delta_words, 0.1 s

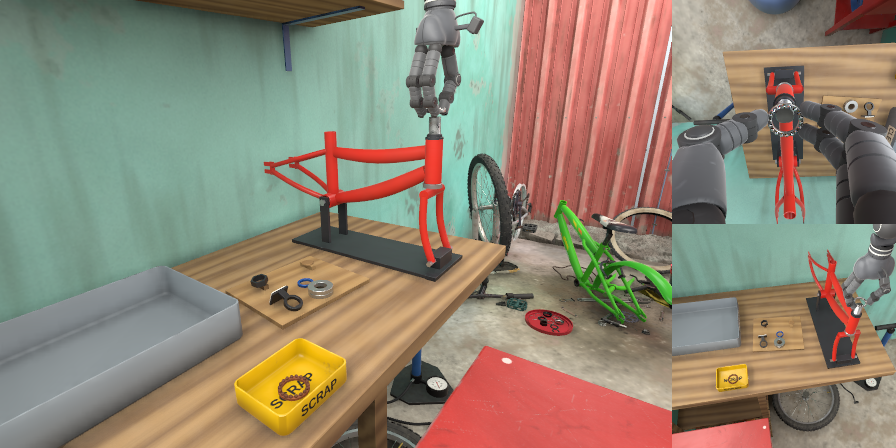R 207 26 831, 0 100 0, -71 0 -70, 36, tips 0 -30 176, 15 28 178, -15 29 178. Base. Camera 1169, -1 32 95, 100 4 0

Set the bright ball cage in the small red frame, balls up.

R right 2 down 5 away 2 close 15t500507498i500495498m500493498 B500500500
